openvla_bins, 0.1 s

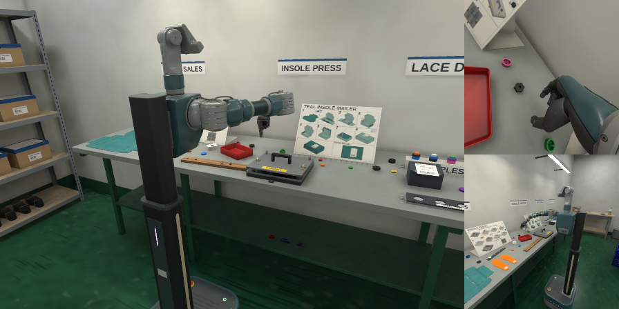R 170 -124 1703, 4 94 35, 4 -35 94, 29, tips 15 16 124, 15 77 125, 6 44 75, -10 40 66, -21 39 60. Base. Camera 603, -4 -93 -35

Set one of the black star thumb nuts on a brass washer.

119 129 141 129 133 130 78 128 128 128 128 128 128 128 128 128 128 128 128 128 128 127 128 128 128
